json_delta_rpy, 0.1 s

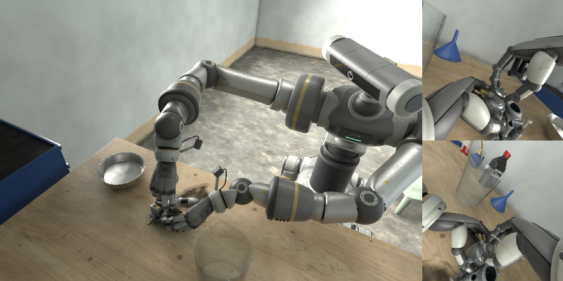R 714 -392 81, 3 1 -100, 91 41 3, 20, tips 13 23 105, 20 56 105, 5 56 105, -8 35 50, -18 34 45. L 712 -396 42, 10 -93 -34, -99 -11 0, 55, tips 13 -13 104, 18 -79 105, 4 -80 104, -10 -70 102, -23 -72 92. Camera 1094 -89 669, -70 -35 -62, -46 89 2

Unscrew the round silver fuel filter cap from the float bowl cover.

{"right": {"rotation": {"roll": 0.0, "pitch": 0.0, "yaw": 9.6}, "grip": 0.06}, "left": {"grip": 0.49}}
